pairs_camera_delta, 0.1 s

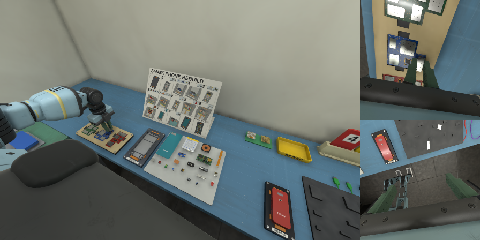R 459 205 131, 0 73 68, 88 32 -35, 110. L -395 45 725, 0 73 68, 44 -61 66, 14. Base. Head 29 43. Camera 1380, 0 -73 -68

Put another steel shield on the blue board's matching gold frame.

R: position x=+0 y=+0 z=+0 | L: position x=+0 y=+4 z=+2 grip=-4 | base forward=+0 left=+0 turn_left=+0.0
